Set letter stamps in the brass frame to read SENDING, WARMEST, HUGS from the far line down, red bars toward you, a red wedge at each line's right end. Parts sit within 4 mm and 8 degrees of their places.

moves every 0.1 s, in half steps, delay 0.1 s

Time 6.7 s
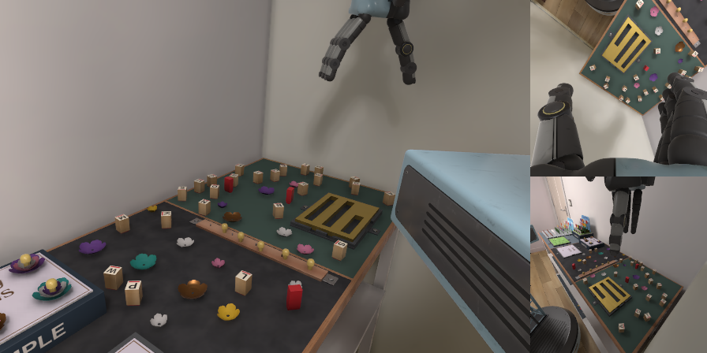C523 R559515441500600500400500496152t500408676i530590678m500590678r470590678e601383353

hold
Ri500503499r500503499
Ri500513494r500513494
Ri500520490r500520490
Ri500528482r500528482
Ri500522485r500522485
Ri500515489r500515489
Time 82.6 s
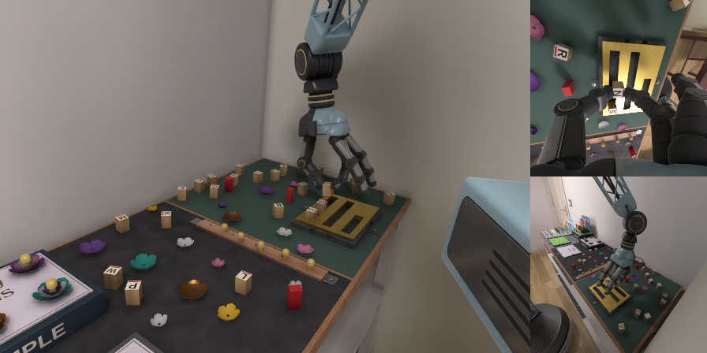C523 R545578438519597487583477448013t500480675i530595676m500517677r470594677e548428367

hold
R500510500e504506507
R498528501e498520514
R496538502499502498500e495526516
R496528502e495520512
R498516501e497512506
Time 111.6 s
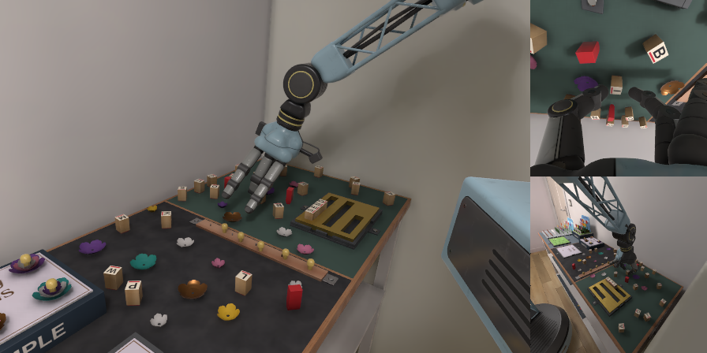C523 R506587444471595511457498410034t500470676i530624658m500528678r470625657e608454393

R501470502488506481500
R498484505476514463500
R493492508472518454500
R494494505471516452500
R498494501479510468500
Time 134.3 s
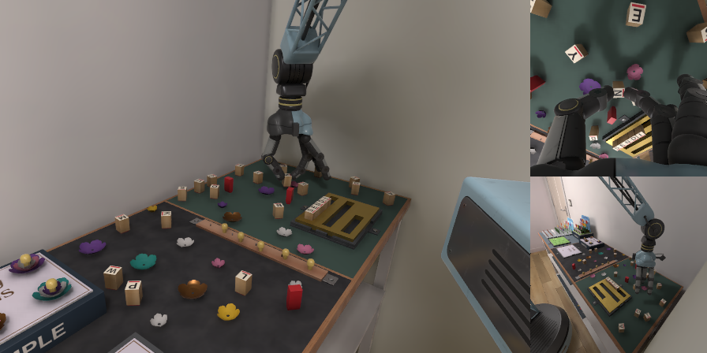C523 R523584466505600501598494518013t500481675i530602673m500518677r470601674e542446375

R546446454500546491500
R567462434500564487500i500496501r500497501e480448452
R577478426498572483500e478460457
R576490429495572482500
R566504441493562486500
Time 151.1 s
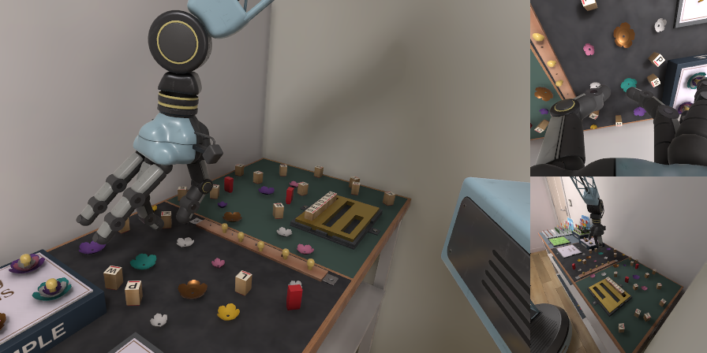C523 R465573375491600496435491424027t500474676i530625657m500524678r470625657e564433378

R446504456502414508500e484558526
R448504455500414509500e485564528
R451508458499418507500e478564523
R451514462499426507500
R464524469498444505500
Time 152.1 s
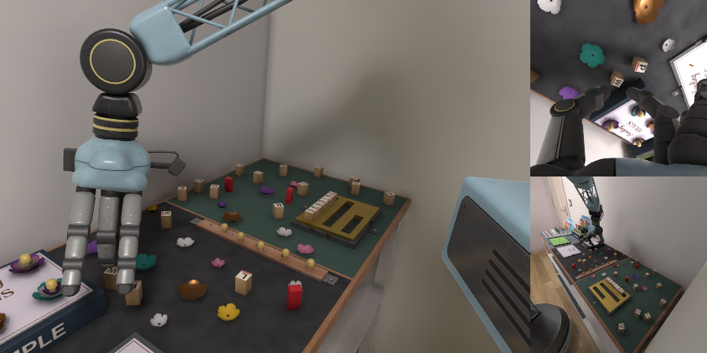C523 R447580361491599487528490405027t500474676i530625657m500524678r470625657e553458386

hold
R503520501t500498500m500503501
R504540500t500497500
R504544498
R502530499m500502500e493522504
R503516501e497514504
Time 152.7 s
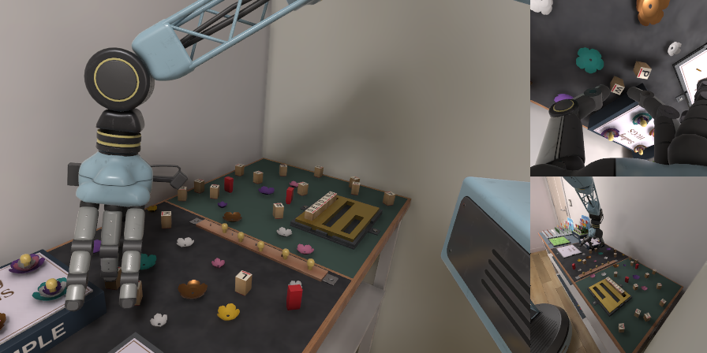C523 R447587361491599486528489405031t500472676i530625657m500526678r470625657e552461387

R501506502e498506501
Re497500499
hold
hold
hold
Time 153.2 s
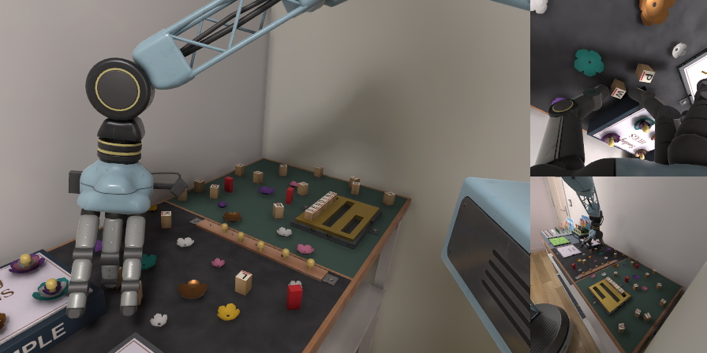C523 R447589361491599487528490404033t500471676i530625657m500527678r470625657e552462387

Rt500504500m500496500
Rt500507500m500493500
Rt500510500m500489500
Rt500504499i500499501m500494498r500499501
Rt500513495i500495504m500480492r500495504
Rt500505498i500499501m500491497r500499501
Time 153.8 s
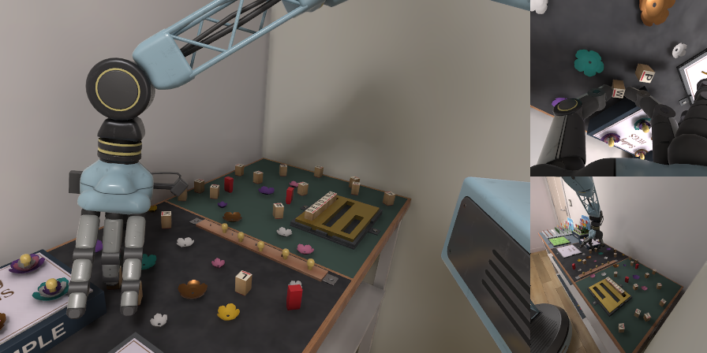C523 R447589361491599487528490404018t500478676i530624657m500519678r470624657e552462387

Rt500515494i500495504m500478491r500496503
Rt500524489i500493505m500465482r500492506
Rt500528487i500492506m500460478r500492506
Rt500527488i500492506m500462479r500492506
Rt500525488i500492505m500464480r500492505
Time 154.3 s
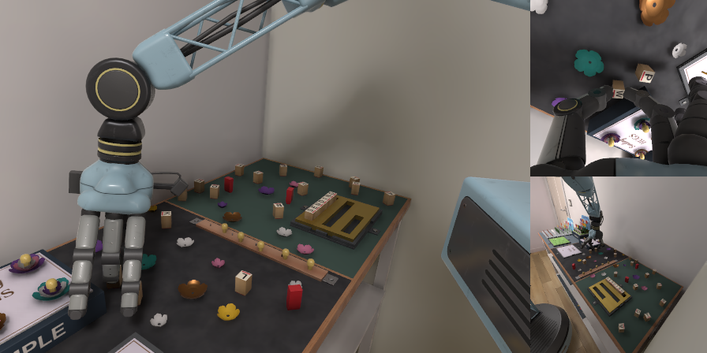C523 R447589361491599487528490404013t500480675i530616664m500516677r470615664e552462387

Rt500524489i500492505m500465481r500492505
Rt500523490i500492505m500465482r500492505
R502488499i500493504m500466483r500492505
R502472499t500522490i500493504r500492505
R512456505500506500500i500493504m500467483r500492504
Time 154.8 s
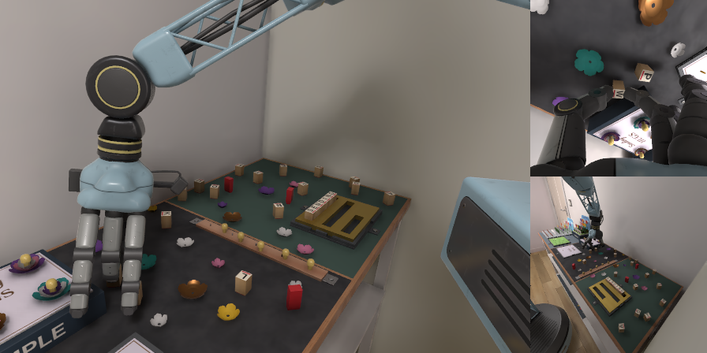C523 R447587361491599487528490404013t500480675i530604671m500517677r470604672e552462387

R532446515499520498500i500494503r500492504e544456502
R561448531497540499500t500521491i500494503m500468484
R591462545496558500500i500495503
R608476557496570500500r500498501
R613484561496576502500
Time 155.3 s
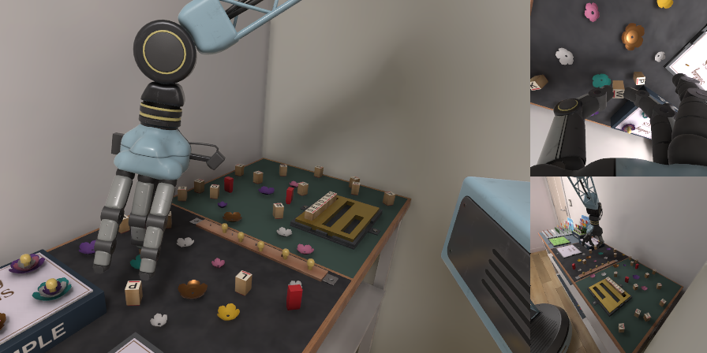C523 R463576368487598489494488401013t500480675i530596675m500517677r470596676e566448387

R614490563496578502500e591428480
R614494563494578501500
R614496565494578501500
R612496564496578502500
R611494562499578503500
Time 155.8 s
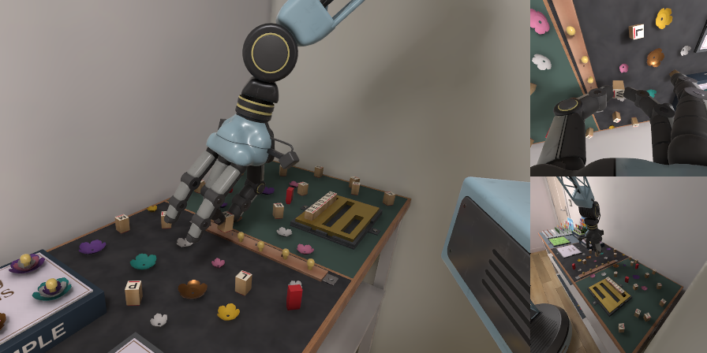C523 R493574385479598498429483431013t500480675i530595676m500517677r470595676e589428380

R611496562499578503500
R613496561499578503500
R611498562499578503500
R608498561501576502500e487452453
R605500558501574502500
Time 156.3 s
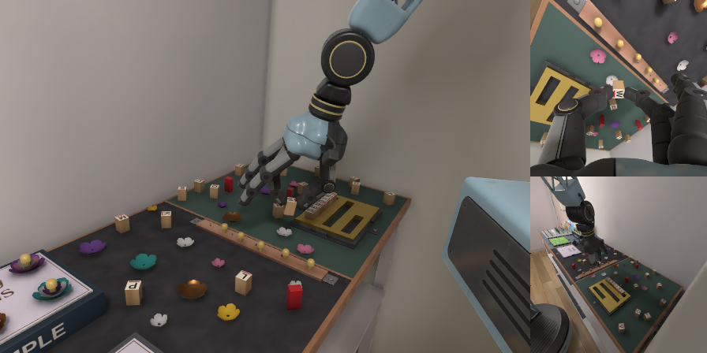C523 R523573402479597513402480496013t500480675i530595676m500517677r470595676e595410366

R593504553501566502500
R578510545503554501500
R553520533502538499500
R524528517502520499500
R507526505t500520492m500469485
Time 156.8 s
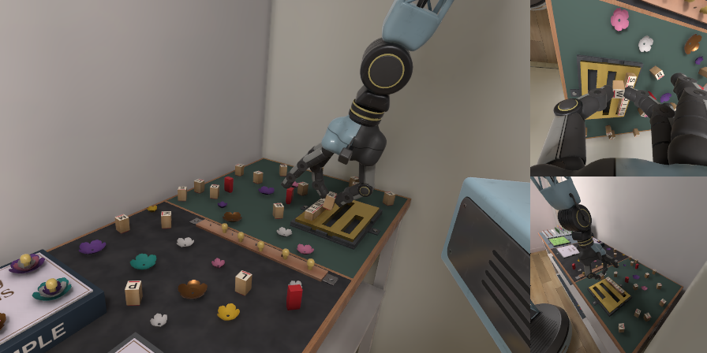C523 R544576414486596522413477544013t500480675i530595676m500517677r470595676e588405360

hold
hold
hold
hold
R501520497500502500500t500518493m500470486
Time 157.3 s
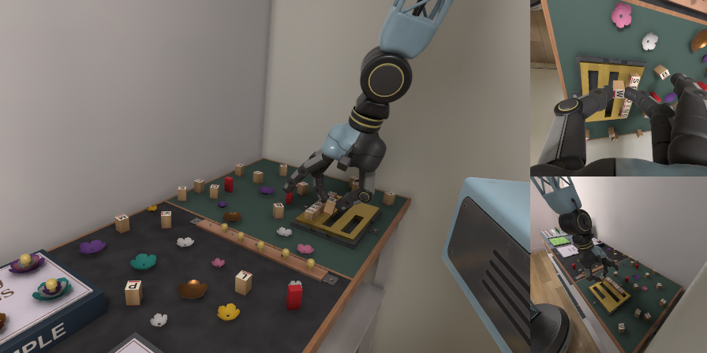C523 R544578414486596523413477544013t500481675i530595676m500517678r470595676e582406360

R503538496498504501500m500471486
R499536498498504501500t500517493
R501520502
R503510496
R503508496m500472487
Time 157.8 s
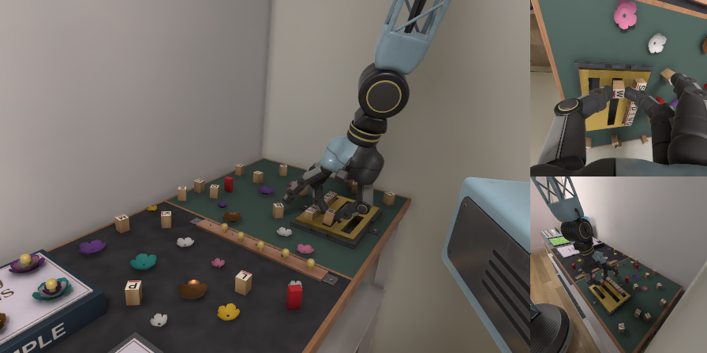C523 R545585414486597522414477546014t500481675i530595676m500517678r470595676e574410363

R500506500496500493500
R497506504493500486500
R495506507489500483500t500516493
R492504502490500485500
R493502499493500490500
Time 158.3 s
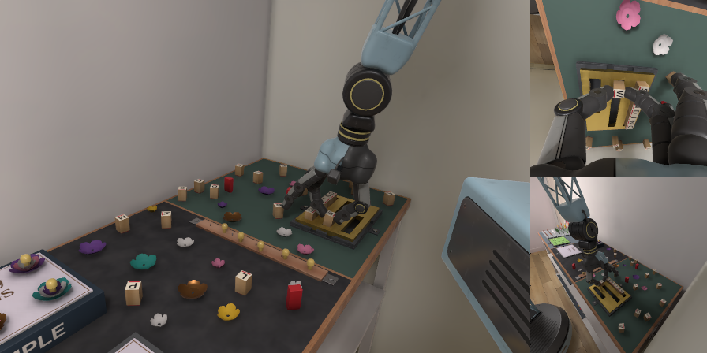C523 R544587414496599517413488548014t500481675i530595676m500517678r470595676e579413367

R494502497
R495504496499498498500
hold
hold
hold
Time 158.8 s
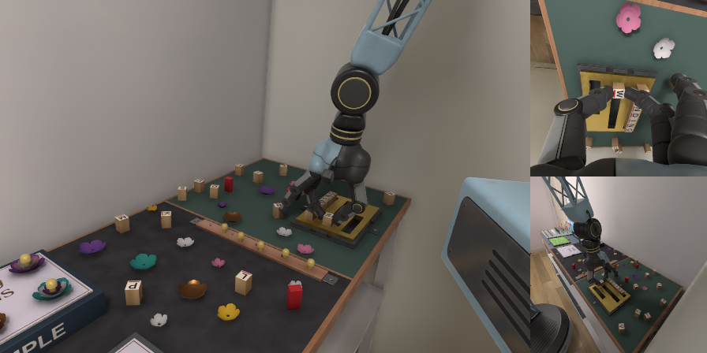C523 R543587413499599515412492548014t500481675i530595676m500517678r470595676e580414369

Rt500509497m500484494
R500500500498500501500t500501500m500498500
Rt500499500m500501500
R500502500
Rt500499499m500500499
Rm500500499
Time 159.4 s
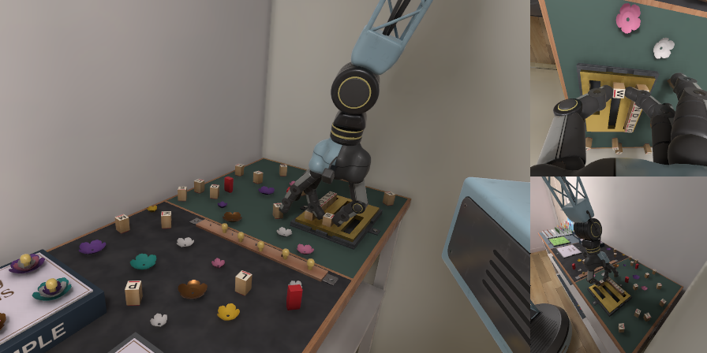C523 R543587413499599514412492548018t500479675i530595676m500520678r470595676e581415369

Rt500498500m500502500
Rt500498500m500503500
R500492500t500497500
R500476500t500499500
R508464507500492500500i500507497m500502500r500507497e528478485
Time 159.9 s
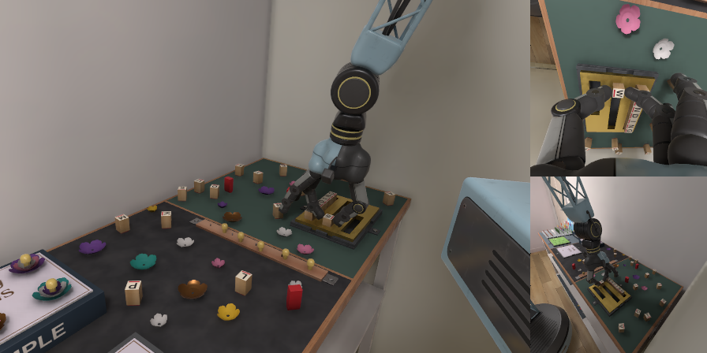C523 R543587413499599514412492548021t500477675i530595676m500521678r470595676e581415369

R522460520500476500500t500500501i500517491r500517491e552482491
R534466534498462501500t500499501i500517490r500519489e571492502
R540482538496454500500i500516490r500516490e582508514
R540494538496452500500i500514490r500513490
R542500537496450502500i500512491r500511491
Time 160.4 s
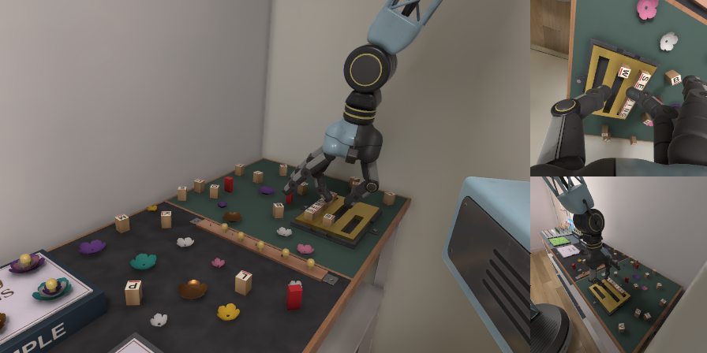C523 R549578419496599512403493525025t500475676i530612667m500523678r470613666e596412368

R545500540498448501500i500507493
R548500540497444499500i500504496r500505496
R549502542497442499500i500504496
R554502544497438499500i500503497r500501499
R558500547496434497500i500503497
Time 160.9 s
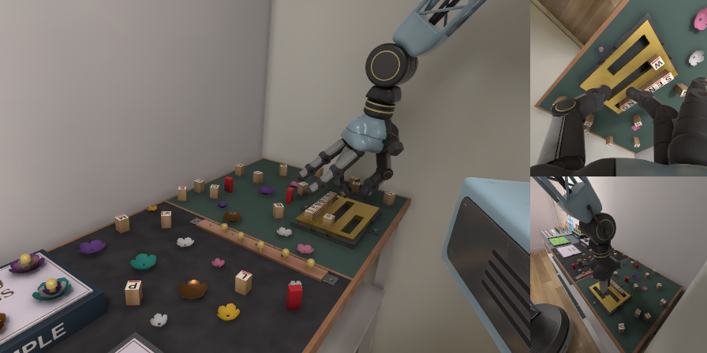C523 R561578429492600506403493475025t500475676i530620661m500523678r470625657e622422374

R556498548496434497500i500503497
R554500548496432497500i500503497r500503498
R556498548498432496500i500503497
R559496548500430496500r500502498e553550506
R559492548500428496500i500503497r500501499
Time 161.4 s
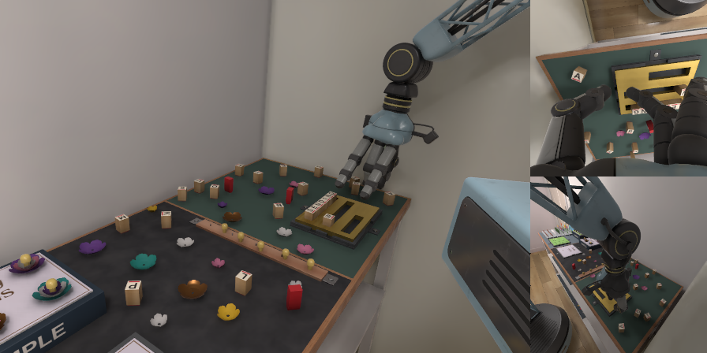C523 R577578442493600497437494423025t500475676i530618663m500523678r470624658e643437377

R556492548500430496500i500503497
R552496545502436495500
R534508530503456496500i500505496
R515522512502480499500i500506495
R503520501
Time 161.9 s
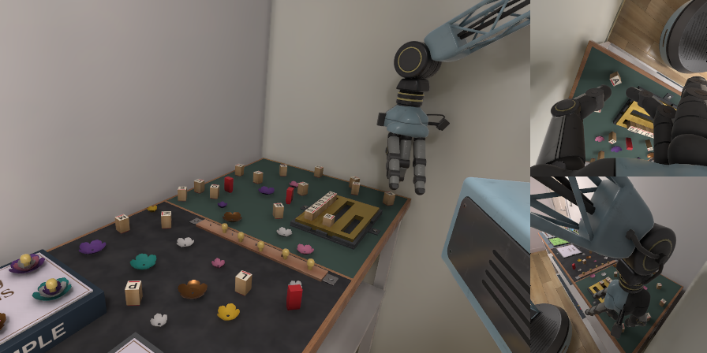C523 R591577453499600495490495401025t500475676i530616665m500523678r470625657e652448379

R500508500i500505496
Ri500505496
hold
R498502501t500498500i500503497m500501500
R498518501t500496500m500504500
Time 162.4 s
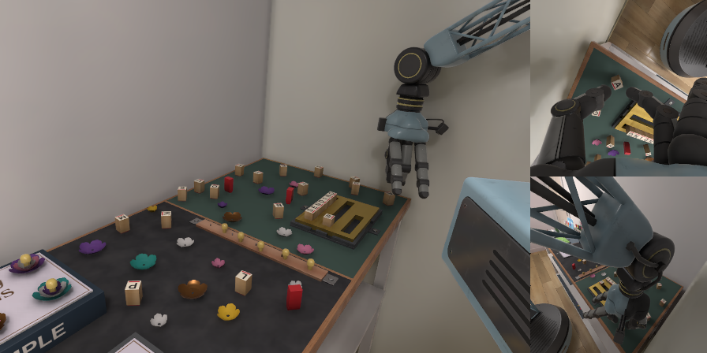C523 R591580453499600495492495400025t500475676i530622659m500523678r470625657e652449379

R496536500t500496500i500503497e497526513
R496542502i500504496e498530514
R498536501e497522511
R500520500e497512506
Ri500503497e499504503
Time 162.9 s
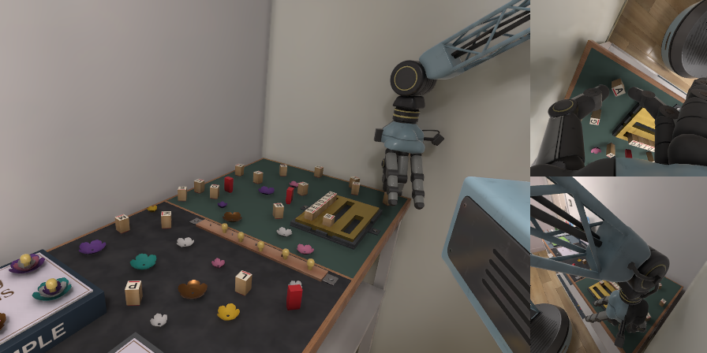C523 R591588454499600495491495400032t500471676i530622660m500527678r470625657e651455382

hold
hold
R501500497t500501500m500499500
R500500496t500504500m500496500
Rt500508500m500492500
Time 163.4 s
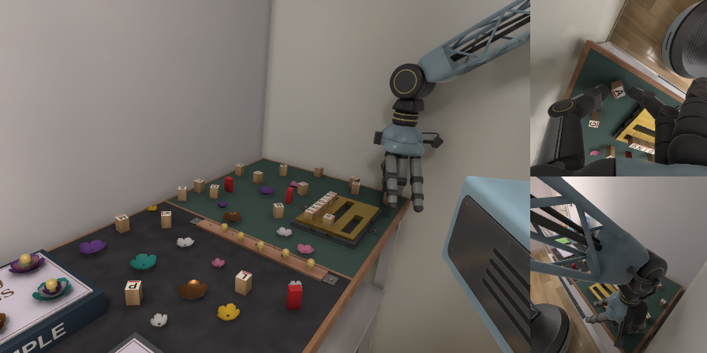C523 R591589454499600495492495400033t500471676i530621661m500527678r470625657e651455382

Rt500510500m500490500
Rt500507498i500503497m500490497r500498502
Rt500501500i500504496m500499500r500500501
Rt500508497i500503497m500487495r500498502
Rt500518493i500499500m500473488r500495504
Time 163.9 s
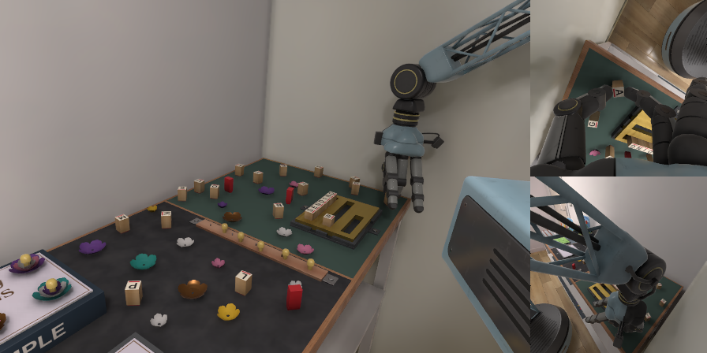C523 R591589453499600495492495400017t500478676i530620661m500519677r470624657e651455382

Rt500527487i500496503m500460478r500492507
Rt500526488i500494505m500463480r500491507
Rt500524489i500495503m500464481r500493505
Rt500523490i500497502m500466482r500494504
R500496500t500522490i500497502m500467483r500493504
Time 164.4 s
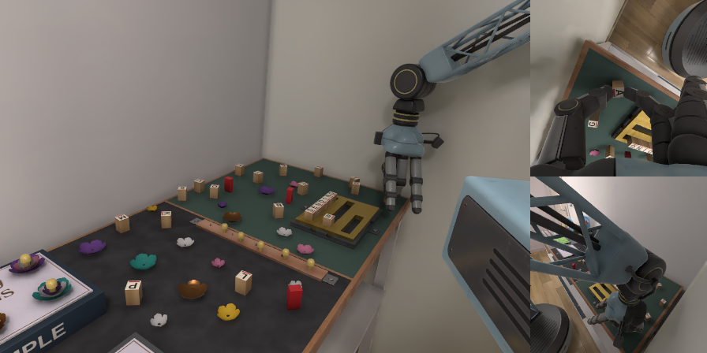C523 R591589453499600495492495400013t500480675i530612668m500517677r470613667e651455382

R500484500t500521491i500493504m500468484r500493504
R499468498499502498500i500494503r500492504
R491452491499516498500r500492504
R476446481498534501500i500495503r500493504
R461456468496554502500i500493503m500469484r500493504e484456486
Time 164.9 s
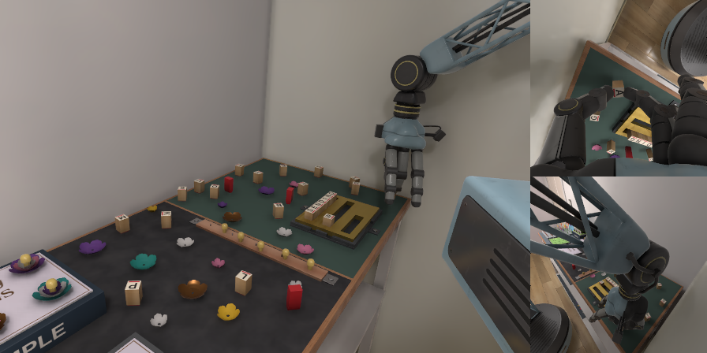C523 R590583452500600495487495401014t500480675i530604672m500517677r470602673e650450380

R452472460494570501500m500469485r500494503e475458491
R448484457494578501500r500497501e467458492
R446488456495580503500i500497501
R447490453496580505500
R448492455497580506500
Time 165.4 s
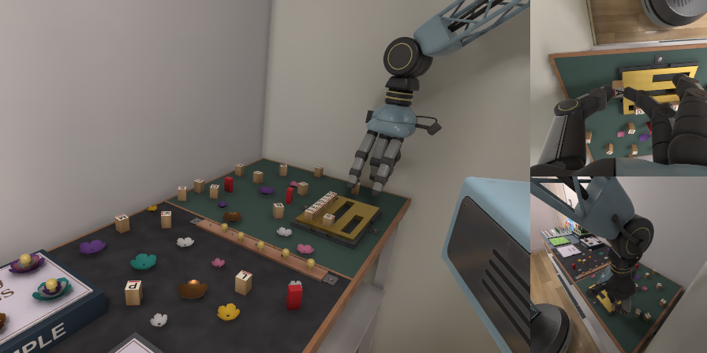C523 R577575442494600494431491428014t500480675i530596675m500517677r470595676e643438377

R448492455497580506500
R447492453497580506500
R445494454497580506500
R447496453498580505500
R448498455500576504500
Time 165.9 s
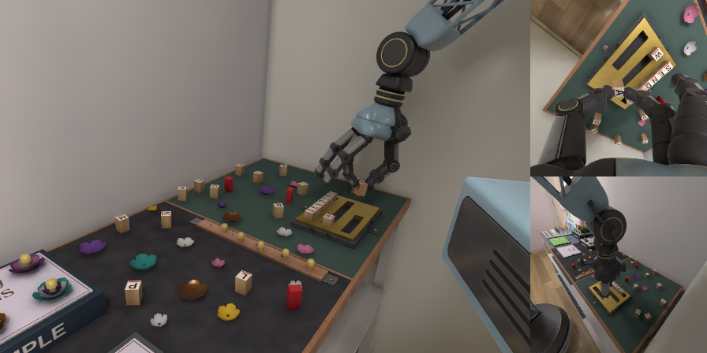C523 R562573430486599499401486495014t500480675i530595676m500517677r470595676e629423373

R450498456501572506500
R456502462501564506500
R464510469502556504500
R472518476501542502500
R484524486500522500500
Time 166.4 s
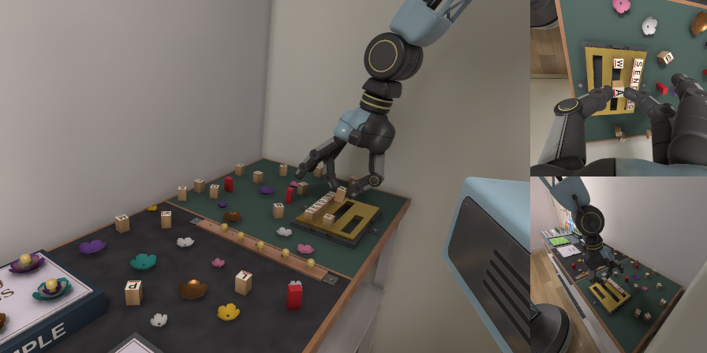C523 R550574420484598510419481555014t500480675i530595676m500517677r470595676e604410366

R498522496
R502514499
hold
hold
hold
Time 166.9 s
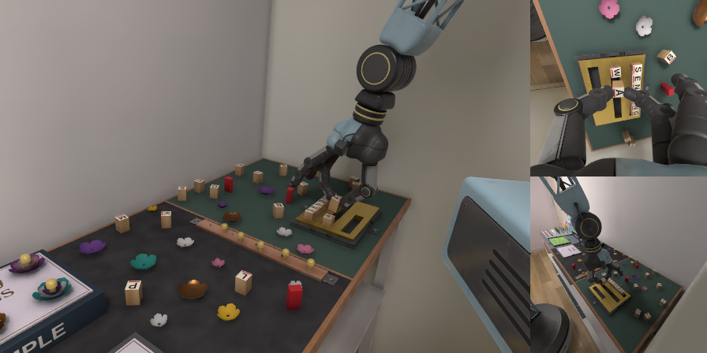C523 R548578419485598512425481563014t500480675i530595676m500517677r470595676e597411367

R501518502499500503500
R501534502
R501532502
R500518500
R503510496
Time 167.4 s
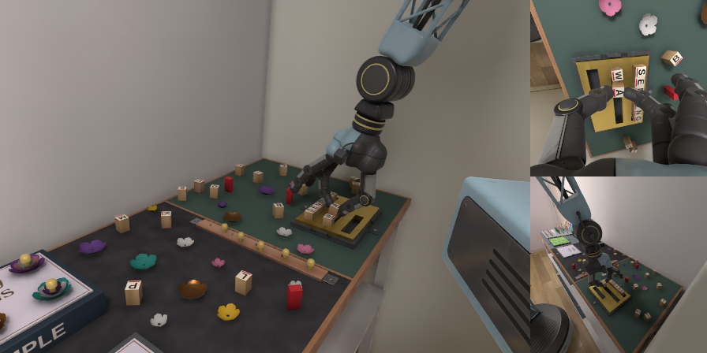C523 R548584419484598511425481563014t500480675i530595676m500517677r470595676e596414370

R505508497
R498508501493500490500
R493506504487500480500
R489506501487500480500
R490502498493500486500e476510506
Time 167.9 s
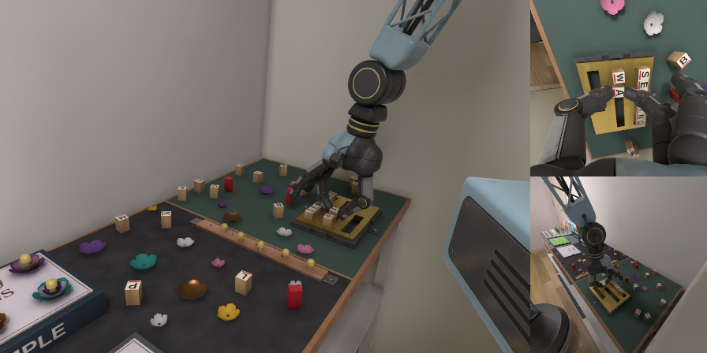C523 R547586419490599506424488564014t500481675i530595676m500517677r470595676e592416372

R496500497t500520492r500499500e490506503
R498502496499500498500e494502501
Re496500500
Rt500520492m500470486
hold
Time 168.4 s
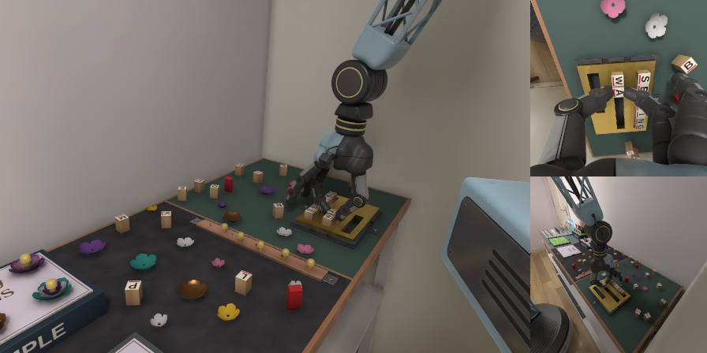C523 R546587418497600503423496564014t500480675i530595676m500517677r470594676e588418373

hold
Rt500510496m500485494
Rt500499500m500499500
Rm500501500
Rt500499500
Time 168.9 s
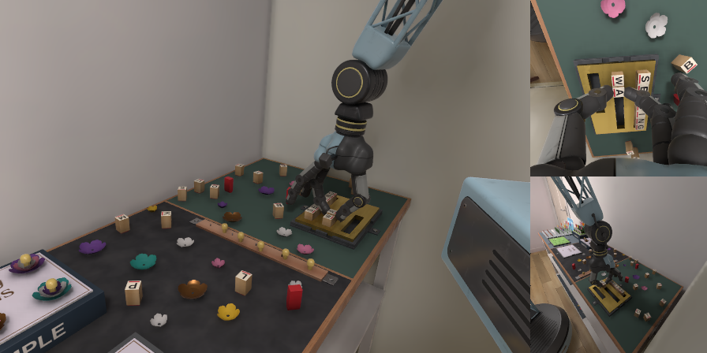C523 R546587418497600503423495564016t500479675i530595676m500519678r470594676e588418373

hold
Rt500499500i500502499m500500499r500502499
Rt500497500m500502500
hold
Rm500502500
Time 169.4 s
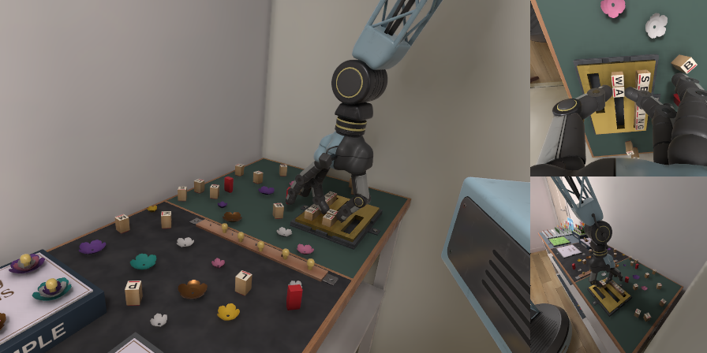C523 R546587418497600503423495564020t500477676i530596675m500521678r470596675e588418373

Ri500507497r500507497
R500492500i500516492r500514493
R500478500i500514492r500514492
R497466508500502500500i500514491r500515491
R493458526500504500500t500499500i500512491m500501500r500513491
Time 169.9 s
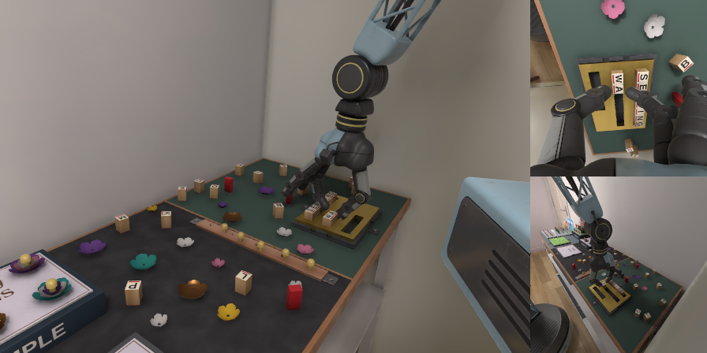C523 R546584418497600503423496564023t500476676i530610668m500522678r470609669e589417372

R485462553500508500500i500511491r500512491
R478476579500512500500i500508493r500508493
R472488598501514502500i500505496r500506495
R469494606501514502500
R470496603500516500500i500501499
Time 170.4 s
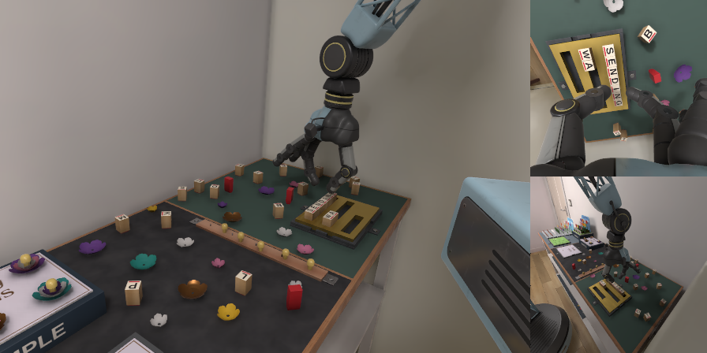C523 R541577437496600503430495571025t500475676i530624657m500523678r470624658e590419374

R471498596502514499500
R473500584503512501500
R479504569503510501500i500501499
R486512548503508501500
R491522522
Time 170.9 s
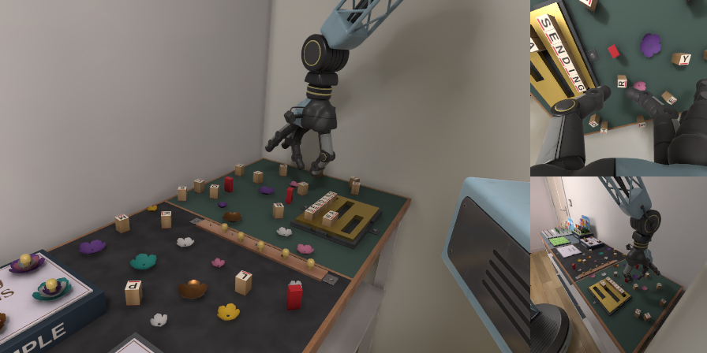C523 R535577460497600503439495579025t500475676i530624657m500523678r470625657e585432383

R497520504
hold
R502502499
hold
hold
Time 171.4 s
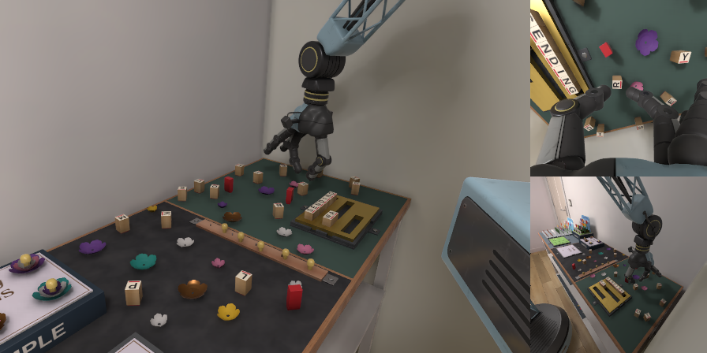C523 R534580462497600504439495579025t500475676i530625657m500523678r470625657e584436385

R503520501t500498500m500502500
R503538501
R501544502
R500532500
R499516498
